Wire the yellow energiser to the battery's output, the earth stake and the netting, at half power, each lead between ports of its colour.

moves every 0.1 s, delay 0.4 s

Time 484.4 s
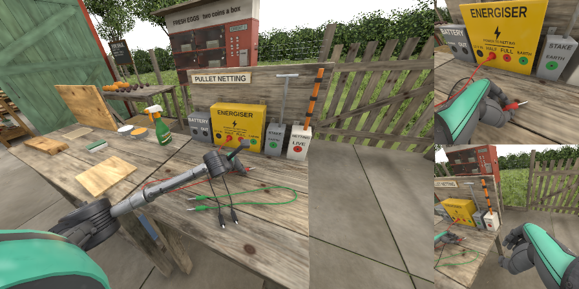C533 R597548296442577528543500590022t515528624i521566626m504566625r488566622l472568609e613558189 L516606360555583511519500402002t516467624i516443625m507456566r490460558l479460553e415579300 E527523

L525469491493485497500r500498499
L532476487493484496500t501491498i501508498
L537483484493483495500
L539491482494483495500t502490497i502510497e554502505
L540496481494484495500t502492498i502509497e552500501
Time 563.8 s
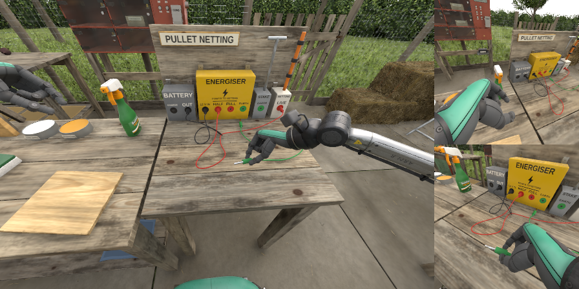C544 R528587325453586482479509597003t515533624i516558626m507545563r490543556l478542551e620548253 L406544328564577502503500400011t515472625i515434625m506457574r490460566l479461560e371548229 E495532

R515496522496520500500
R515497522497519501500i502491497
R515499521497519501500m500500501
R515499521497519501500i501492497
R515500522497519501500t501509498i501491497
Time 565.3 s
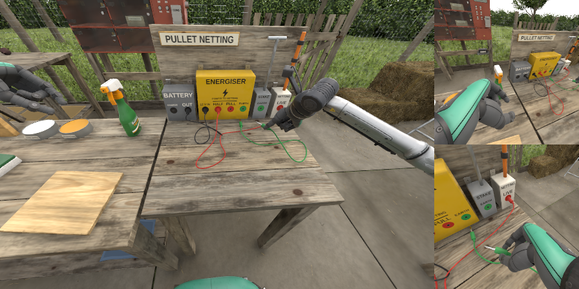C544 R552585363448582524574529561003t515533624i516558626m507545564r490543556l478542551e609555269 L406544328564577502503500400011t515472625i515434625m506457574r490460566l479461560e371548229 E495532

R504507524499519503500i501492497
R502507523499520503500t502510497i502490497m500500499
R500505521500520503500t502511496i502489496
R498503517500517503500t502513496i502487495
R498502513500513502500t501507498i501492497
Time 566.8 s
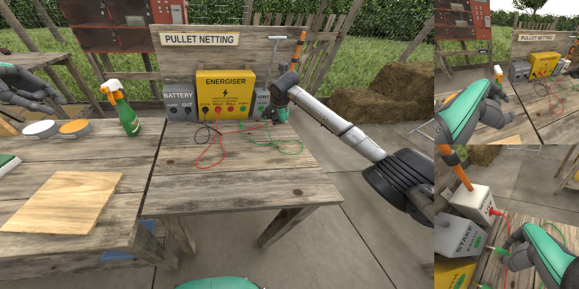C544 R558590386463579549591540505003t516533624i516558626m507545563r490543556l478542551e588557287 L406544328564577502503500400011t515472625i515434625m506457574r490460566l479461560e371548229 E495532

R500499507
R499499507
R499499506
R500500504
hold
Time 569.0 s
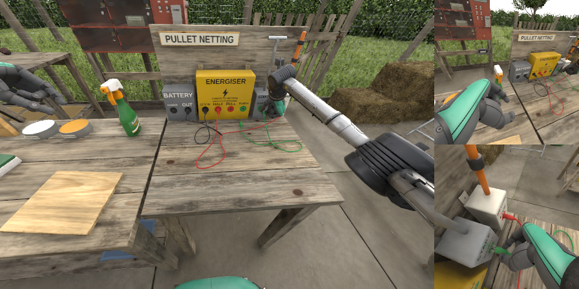C544 R558589396462580547591540506001t516535624i516557626m507545563r490543556l478542551e580553292 L406544328564577502503500400011t515472625i515434625m506457574r490460566l479461560e371548229 E495532

Rt500499500i500501500
Rt500499500i500501500
Rt500499500i499502500
R500500499t499498500i499502500
Rt499495500i499506499m500500502r500499502l500499501
Ri499505499r500499504
Rt500498500i500503499m499499507r500499503l500499504
Rt500501500m499499504r500499506l500499503
Rm500498505r500500504l501499506
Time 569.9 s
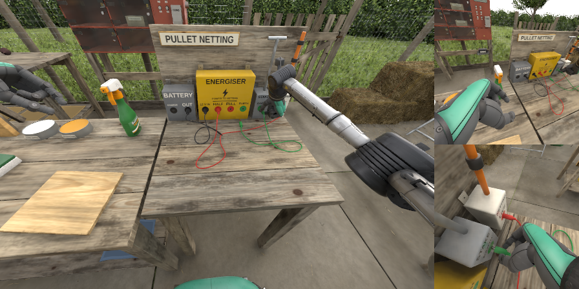C544 R558589396462580547591540506006t516531624i515561626m507545563r490543556l478542551e580553292 L406544328564577502503500400011t515472625i515434625m506457574r490460566l479461560e371548229 E495532

R500500496m500499504r500500504
R500501493501500501500r500500502l501499504
R500501491m500500502r500500502l500500502
R500501492m500501502r500499501l500500501
R500500495500501500500r500499501
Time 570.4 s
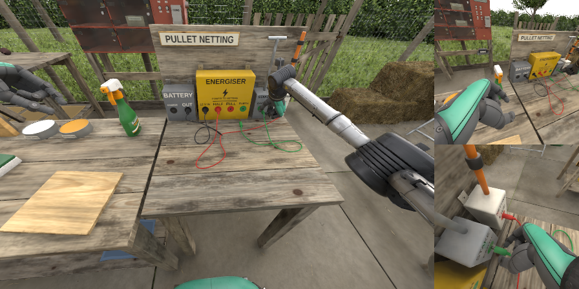C544 R558589395462580547591540506009t516529624i515565625m507543570r490541563l479540557e581553292 L406544328564577502503500400011t515472625i515434625m506457574r490460566l479461560e371548229 E495532

Rr500499501
R500500500500500500500m500501501
R500500500
Rt500502500i500499500
Rt499504500i500497500
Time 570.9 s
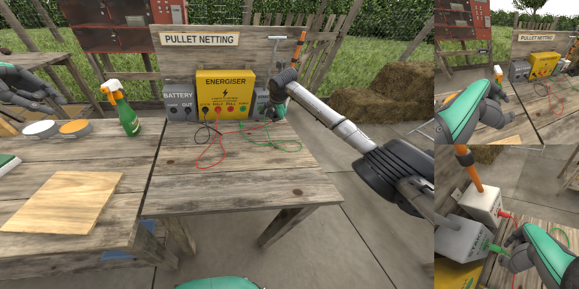C544 R558590392462579548591541506009t516529624i515565625m507543573r490541565l479539559e584555290 L406544328564577502503500400011t515472625i515434625m506457574r490460566l479461560e371548229 E495532

hold
Rt500504500i500497500
Rt500504500i500497500
Rt500504500i500497500
Rt500504500i500496500
Rt500504500i500496500
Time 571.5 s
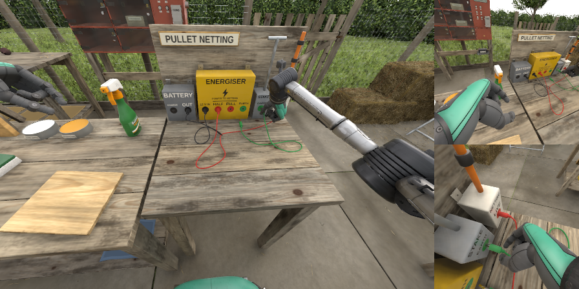C544 R558590392461579548591541506004t515533624i515562625m507544574r490540566l479539559e584555290 L406544328564577502503500400011t515472625i515434625m506457574r490460566l479461560e371548229 E495532

Rt500499500i501496500
Ri501496500
Rt500504499i500497499
Rt501510497i501493497m500500498r500500498l500500498
Ri501495498m500500497r500500497
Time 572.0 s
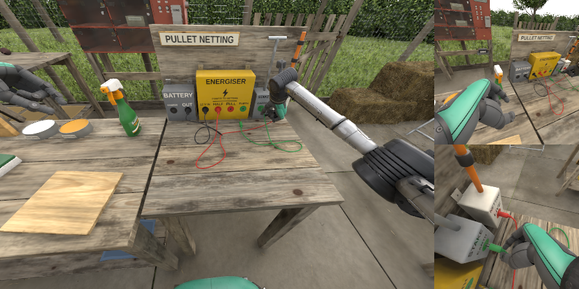C544 R558590392461579548591541506000t515537625i516557625m507544574r490540566l479539559e584555290 L406544328564577502503500400011t515472625i515434625m506457574r490460566l479461560e371548229 E495532

R499500503m500500497r500500497l501500497
R498500506i501494498m500500497r500500497
R497500509t501509498i501493498m500500497r500500497l501501498
R496500511t502510497i501491497m500500497r500500497l500500498
R496500513t503511496i502489496m500500497r500500497l500500498
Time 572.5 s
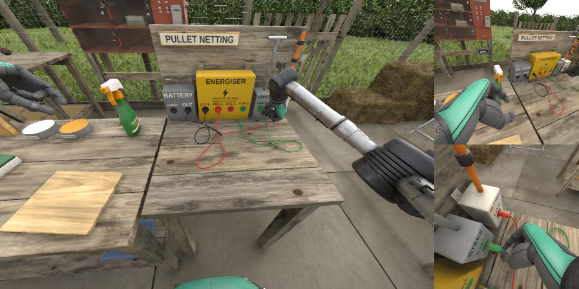C544 R557590392461579548591541506000t515538624i516556625m507544571r490540563l479539557e584555290 L406544328564577502503500400011t515472625i515434625m506457574r490460566l479461560e371548229 E495532

R497501513t503513496i502487495m500500497l500500498
R497500509t503514495i502485494m500500497r500501498l500501498
R498500506i503485494m500500497r500501498l500501498
Rt504514495m500500497
Rm500501498r499501499l500501499
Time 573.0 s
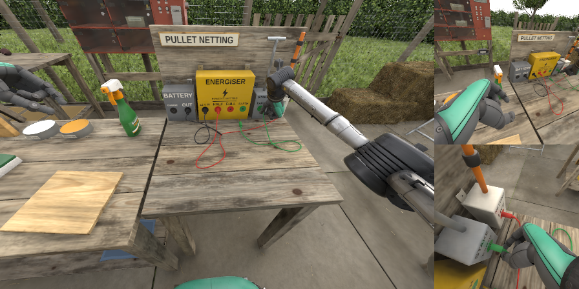C544 R557590396462579547591541505000t513540624i516557625m507544567r490540559l479540554e579553293 L406544328564577502503501400011t515472625i515434625m506457574r490460566l479461560e371549229 E495532

hold
R499500502t503508497i502490496m500500502r500500501l500500501
R500499498t502497500i500501499m500497505r500500504l500499503
R500500497t501489501i499507500m499499509r500499508l501498507
R501498496t501488501i499509501m499500505r500499507
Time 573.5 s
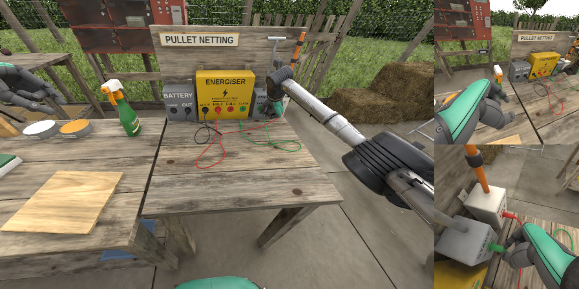C544 R557590397462579547591541505000t513540624i516557625m507545563r490541557l478541552e579553293 L406544328564577502503501400011t515472625i515434625m506457574r490460566l479461560e371549230 E495532

R503492491i499508501m500500503
R506485486t500497500i499503500m500500502r500500502l500500502
R505479480
R500476476i500499500m500500502
R486476473500500497500m500500502
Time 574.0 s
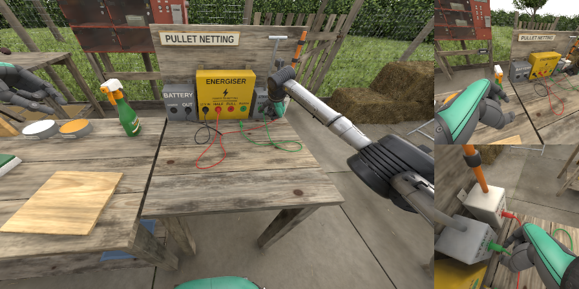C544 R557589394462579548591541506011t515528625i515565626m506544571r490540565l479539559e583554291 L406544328564577502503500400011t515472625i515434625m506457574r490460566l479461560e371548229 E495532

R472479472500501494500
R458488477500502490500e488486510
R452499485501503487500e478478517
R454513495501503486500e468478519
R461525503500502486500e461483518
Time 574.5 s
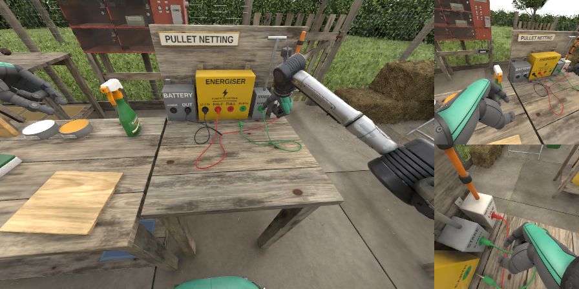C544 R553577381465580548593537505011t515528624i515566626m506543574r490540566l479539560e589553288 L406544328564577502503500400011t515472625i515434625m506457574r490460566l479461560e371549229 E495532

R474530511500502486500e459485516
R487530516500503486500e461491511
R495522515501503489500e468498507
R498513510501501492500
R499506504500500496500
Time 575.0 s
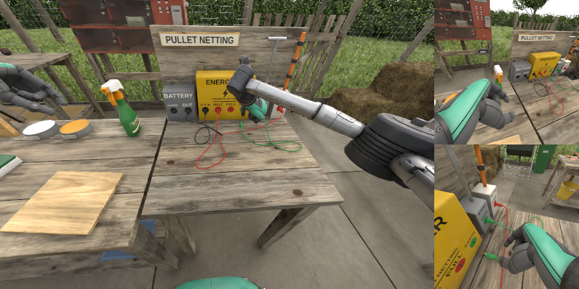C544 R533586380488586550599513501011t515528624i515565626m506543574r490540566l479539560e572543297 L406544328564577502503500400011t515472625i515434625m506457574r490460566l479461560e371549229 E495532

R500502500
hold
hold
R499505504
R499511508500499500500
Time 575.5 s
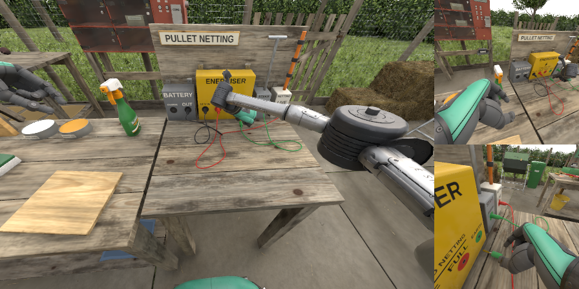C544 R532593385501587550600500499011t515528624i515565626m506543574r490540566l479539560e562542299 L406544328564577502503500400011t515472625i515434625m506457574r490460566l479461560e371548229 E495532

R499517508
R500519505
R500516502
R500511500
R500505500
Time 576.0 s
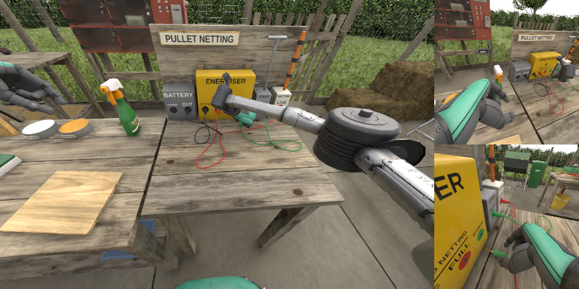C544 R532597387500587550600500499011t515528624i515565626m506543574r490540566l479539560e559544299 L406544328564577502503500400011t515472625i515434625m506457574r490460566l479461560e371548229 E495532

hold
hold
hold
R500502500
R500503500
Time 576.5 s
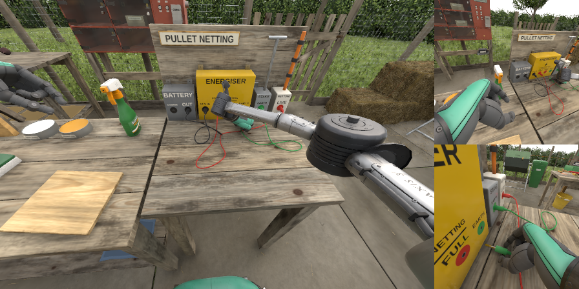C544 R531602388500586550600500500011t515528624i515565626m506543574r490540566l479539560e558546299 L406544328564577502503500400011t515472625i515434625m506457574r490460566l479461560e371548229 E495532

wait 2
Rt500502500i500497500
Rt500505500i500495500
Ri500494500
R500504500t499505500i500493500
Rt500504500i501492499
Rt500504500i501491499
Rt500503499i501494498
Rt501509497i502488496m500500498r500500498l500500498
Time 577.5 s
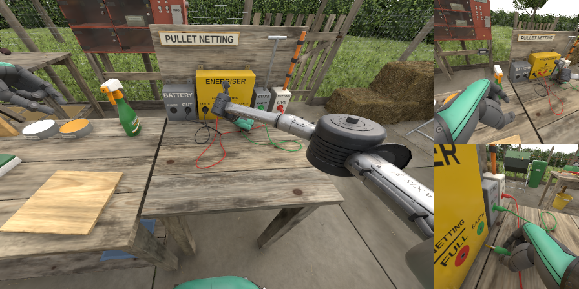C544 R532602388500586550600500499005t515533624i515563626m506543574r490540566l479539560e558547299 L406544328564577502503500400011t515472625i515434625m506457574r490460566l479461560e371548229 E495532

Rt501515494i503482493m500500497r500500497l501500497
Rt501517494i503481493m500500497r500500497
Rm500500497r500500497l501501497
Ri502481493m500500497r500500497
Rm500500497r500500497l500500498
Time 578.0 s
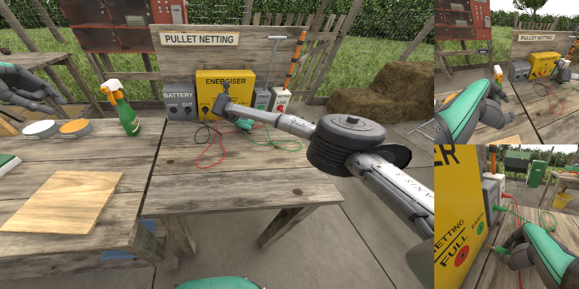C544 R532602388500586551600500499001t516535624i516559626m506544573r490540564l479539558e558547299 L406544328564577502503500400011t515472625i515434625m506457574r490460566l479461560e371548229 E495532

Rm500500497r500500497l500500498
hold
R499503500m500500497r500501497l500501498
R500498497
R500492493m500500497l500501498
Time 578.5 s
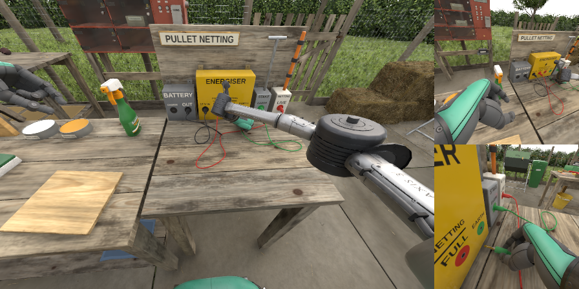C544 R532602388500586551600500499001t515535624i516559626m506544568r490540559l479540554e558547299 L406544328564577502503500400011t515472625i515434625m506457574r490460566l479461560e371548229 E495532

R502480489t502515495i503484494m500500497r500501499
R503469484501499500500t502509497i502490496m500501498l500501499
R505461481i501490497r499501499e525476499
R507461483501499500500t501511497i501489497m500501499r499501499e524475497
R509482495501499500500t501513496i502487496e515487497
R510505507502499500500t502515495i503485494r500501500
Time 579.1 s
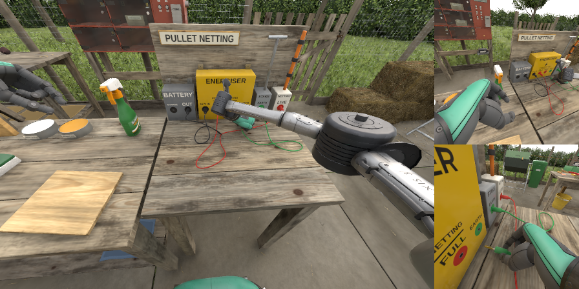C544 R532597384500586550600500500001t515535624i516559626m507544564r490541557l478541551e564543299 L406544328564577502503500400011t515472625i515434625m506457574r490460566l479461560e371548229 E495532

R506514512t501513496i502487495
R502509510501499500500t501508497i501492497
R499504505t501508498m500500501
hold
hold
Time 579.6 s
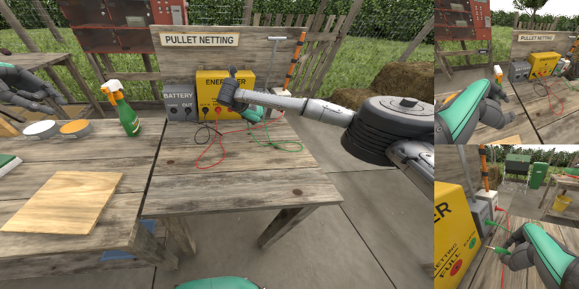C544 R536588381499585553600500502002t515534624i516558626m507545562r490543556l478542551e570538298 L406544328564577502503500400011t515472625i515434625m506457574r490460566l479461560e371549229 E495532

hold
R499499506498500500500
R498498512497500500500
R498498513
R499499510
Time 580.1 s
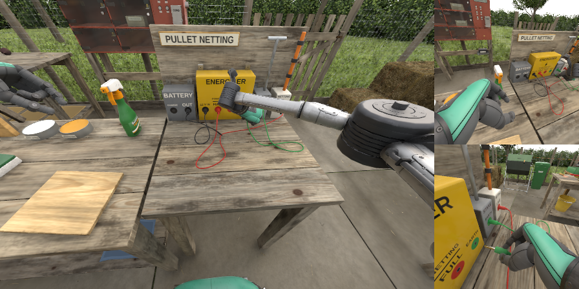C544 R536590383498585553600500503003t515534624i516559626m507545563r490543556l478542551e570539298 L406544328564577502503500400011t515472625i515434625m506457574r490460566l479461560e371549229 E495532

R499499508
R500500507500500500500
R500500507
R499500506
R499499504
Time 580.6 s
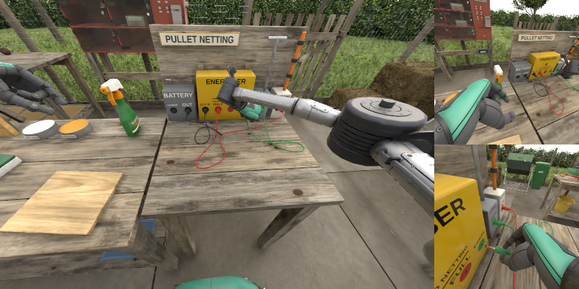C544 R535590389498586551600500503003t515534624i516559626m507545563r490543556l478542551e564539299 L406544328564577502503500400011t515472625i515434625m506457574r490460566l479461560e371548229 E495532

hold
hold
hold
R501500502t502514495i502487496m500499501r500500501l501499501
R500499505499500500500t503519493i503482494
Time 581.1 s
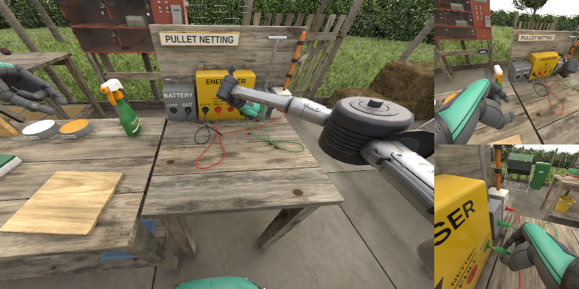C544 R535590392499586551600500503003t515534624i516559626m507545563r490543556l478542551e561539300 L406544328564577502503500400011t515472625i515434625m506457574r490460566l479461560e371548229 E495532

R499500507t503519493i503482493m500500499r500501500
R498499509r500500499l500501499
R498500507t504521492i504477491
Rt504525489i505474488r500500499
R501500500t504529487i505470486
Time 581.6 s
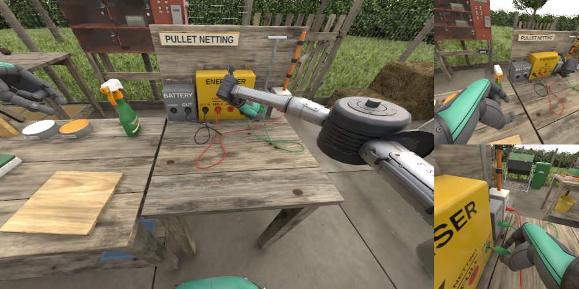C544 R535589393499587550600500503001t515535624i516559626m507544564r490543557l479541552e558539300 L406544328564577502503500400011t515472625i515434625m506457574r490460566l479461560e371548229 E495532

R501499499t505531485i505466482
R501500498t505530486i506468484
Rt504523491i504476490m500501499r500501499l500500499
Rt503518493i503482493
hold
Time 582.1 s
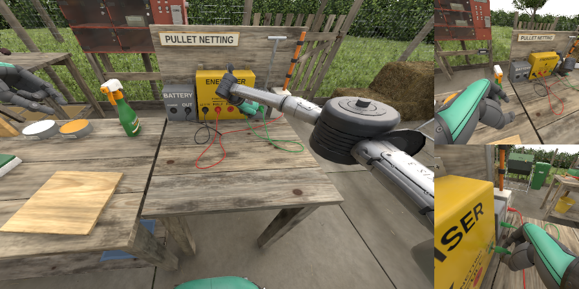C544 R535589395499587550600500503001t515536624i516558626m507545563r490543556l478542551e557539300 L406544328564577502503500400011t515472625i515434625m506457574r490460566l479461560e371549229 E495532

Rm500500501
Rt503522492i504478491m500499501l500500501
Rt501511496i502488496
Rt501500500i499500500m500500499l500500499
Rt500499500i499501500m500501499l500500499
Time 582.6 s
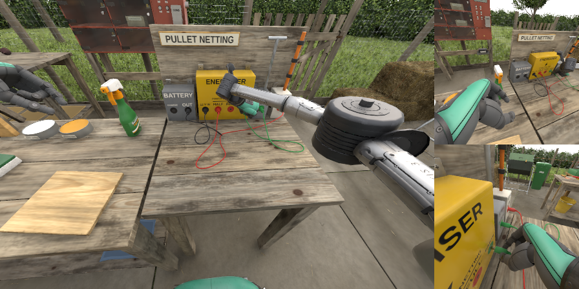C544 R535590394498586550600500503002t516535624i516559626m507546562r490544555l478542550e558539300 L406544328564577502503500400011t515472625i515434625m506457574r490460566l479461560e371548229 E495532

Rt500499500i500502500
Rt500499500i500502500
Rt500498500i500503500m500500501r500500501l501500501
Rt499495500i499504499m500498503r500498503l501498502
Rt499496500m500498507r500496505l501499504
Rt500499500i500501499m499498508r500499504l501498506
Rr500499506l500500504
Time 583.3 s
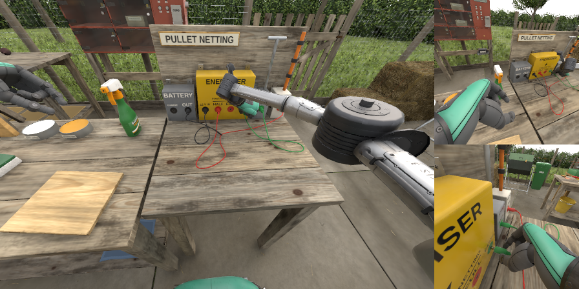C544 R535590394499587550600500503006t516532624i516561626m507546562r490544555l477542550e558539300 L406544328564577502503500400011t515472625i515434625m506457574r490460566l479461560e371549229 E495532

R500500499500499500500m500501504l500499502
R501501496500498500500m500500502r500499505l500500502
R502501493500498500500m500500502r500500502
R502501491500498500500m500500502r500500502
R502501493500498500500m500500502l500500502
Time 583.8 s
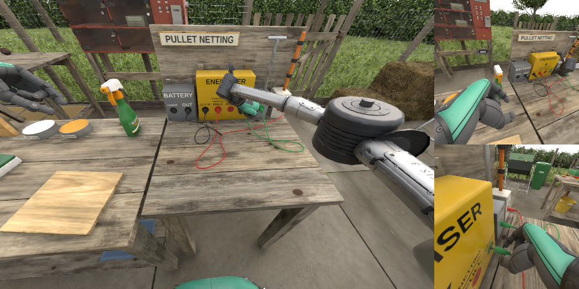C544 R535590394498587550600500503009t515529624i515564625m506543570r490541562l478540556e558539300 L406544328564577502503500400011t515472625i515434625m506457574r490460566l479461560e371549229 E495532

hold
hold
Rl501499501
hold
Rt500505500i500497500
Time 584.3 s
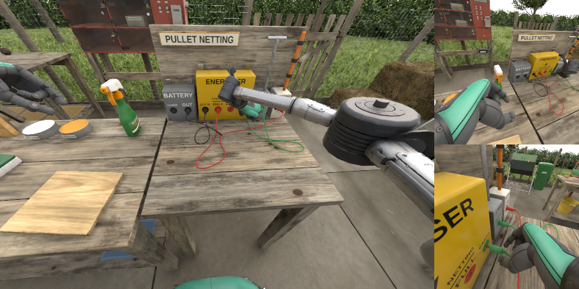C544 R536590391497586550600500506009t515530624i516564625m506543573r490540566l478540558e564539300 L406544328564577502503500400011t515472625i515434625m506457574r490460566l479461560e371549229 E495532

hold
Ri500496500
Rt499504500i500496500
Rt499504500i500496500
Rt500504500i501496500
Rt500499500i500496500
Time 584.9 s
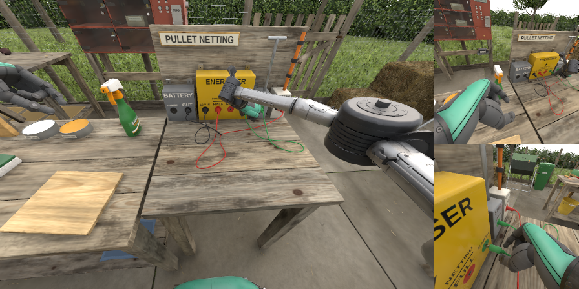C544 R536590391497587550600500506004t515534624i516562625m506543574r490540566l479539560e564539299 L406544328564577502503500400011t515472625i515434625m506457574r490460566l479461560e371549229 E495532

Ri500496500
Ri500495500
Rt500503499i500499499
Rt501509498i501494498m500500499r500500499l500500499
Rt501512497i501492497m500500497r500500497l500500497
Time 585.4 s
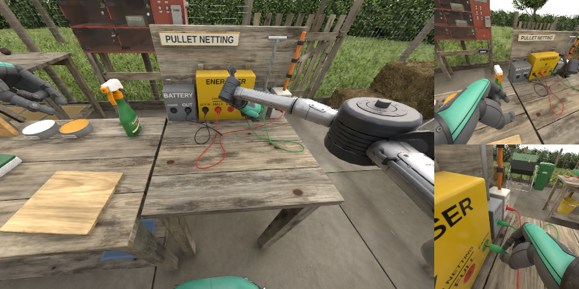C544 R536590391497587550600500506000t515536625i516556626m506543574r490540566l479539560e564539299 L406544328564577502503500400011t515472625i515434625m506457574r490460566l479461560e371549229 E495532

R499500501l501500497
R498501505t501510497i502491497m500500497r500500497
R497501508m500500497r500500497l501501497
R497501510t502512497i502489496m500500497
R497501513t503513496i502487495m500500497r500500497l500500498
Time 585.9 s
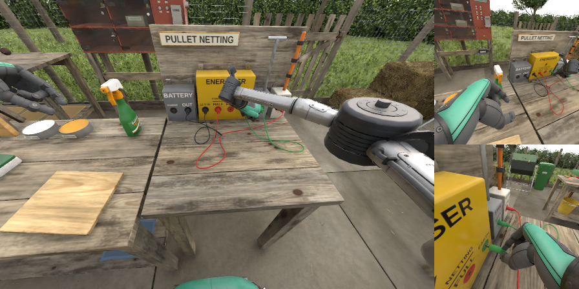C544 R536590391497587550600500506000t515537624i516555626m506543572r490540564l479539558e563539300 L406544328564577502503500400011t515472625i515434625m506457574r490460566l479461560e371549229 E495532

R497502515t504514495i503485494m500500497r500500497l500500498
R498502515t504515494i503482493m500500497l500500498
R498502510m500500497r499501497l500501498
Rt503515495m500500497
Rm500501498l500501499
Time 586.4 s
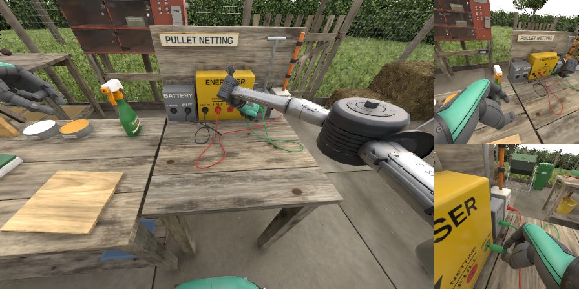C544 R535590394497587550600500506000t513539624i516556626m506544567r491540560l479540554e558539301 L406544329564577502503501400011t515472625i515434625m506457574r490460566l479461560e371549230 E495532

hold
R499501504t503512495i503485494r500501500
R500500500t502501499i501496498m500501503r500500502l500500502
R501500498t502489500i500509499m500497506r500499506l501499506
R501499497t501485501i499513500m500499506l500499504
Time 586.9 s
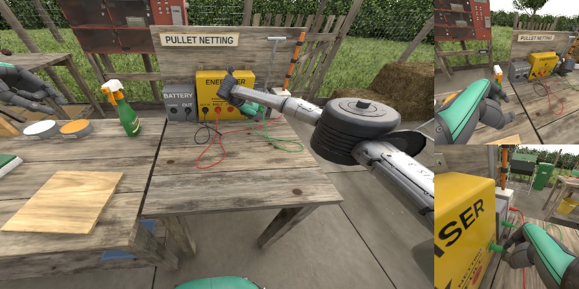C544 R535591396497587550600500506000t513539624i516556626m507545563r490541557l479541551e557539301 L406544328564577502503501400011t515472625i515434625m506457574r490460566l479461560e371549230 E495532

R501495494t501485501i499515500
R502488489t500492500i499507500m500500502r500500502l500500502
R503481482t500498500m500500502r500500502
R505476476m500500502r500500502
R510472471500498500500m500500502r500500502l500500502
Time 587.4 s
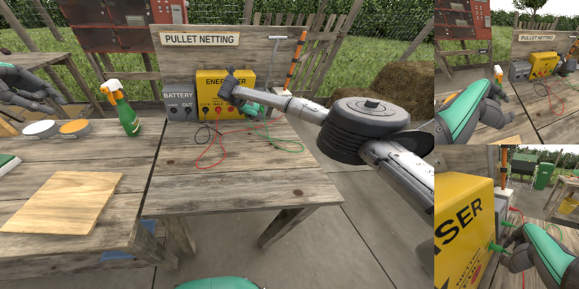C544 R535590393497587550600500506015t515526624i515568625m507543570r490540563l478540556e561538300 L406544328564577502503500400011t515472625i515434625m506457574r490460566l479461560e371548229 E495532

R516470466501495500500m500500502
R522469463503492500500m500500502
R526471461505488500500l501499501
R527475464506485501500
R527479468506484502500
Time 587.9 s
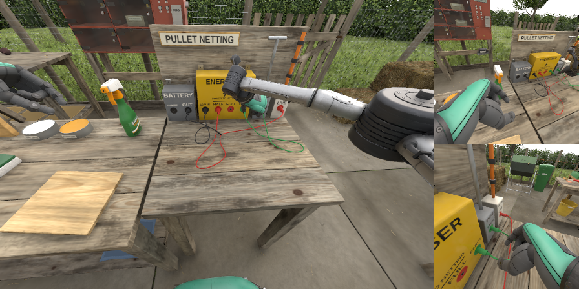C544 R539577380495586551600500510018t515524624i515571625m507543572r490540566l478540559e578532296 L406544328564577502503500400011t515472625i515434625m506457574r490460566l479461560e371549229 E495532

R522484475505486502500
R515489483503489501500
R508495491502493501500
R503498497
hold
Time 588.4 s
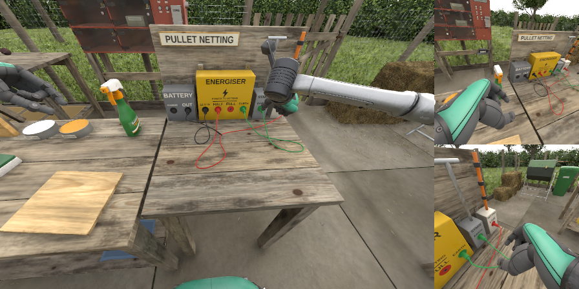C544 R551564362479580557594500534018t515524624i515571625m507543574r490540566l479539560e605529278 L406544328564577502503500400011t515472625i515434625m506457574r490460566l479461560e371549229 E495532

hold
hold
hold
hold
hold
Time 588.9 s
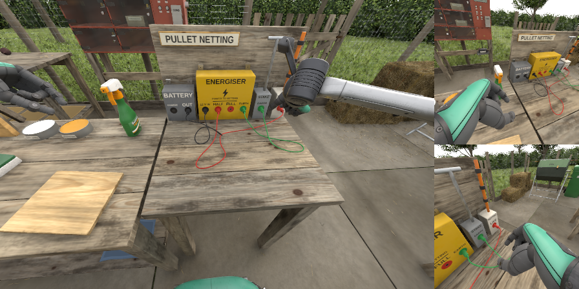C544 R553563360475579557592500540018t515524624i515571625m507543574r490540566l479539560e610529273 L406544328564577502503500400011t515472625i515434625m506457574r490460566l479461560e371548229 E495532

hold
hold
hold
hold
hold
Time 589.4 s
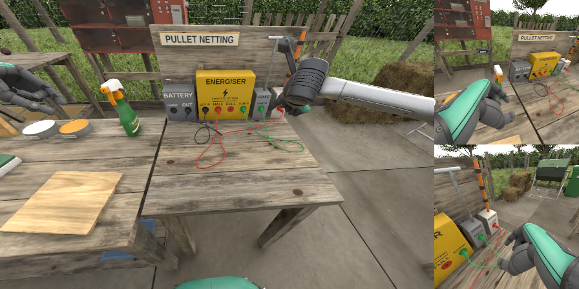C544 R553563360475579557592500540018t515524624i515571625m507543574r490540566l479539560e609529273 L406544328564577502503500400011t515472625i515434625m506457574r490460566l479461560e371549229 E495532

hold
